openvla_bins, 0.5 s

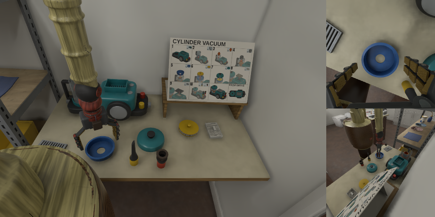R -274 148 787, -9 76 65, 85 -28 44, 132. Camera 703, 8 -75 -65

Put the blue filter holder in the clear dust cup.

129 130 128 128 128 128 255
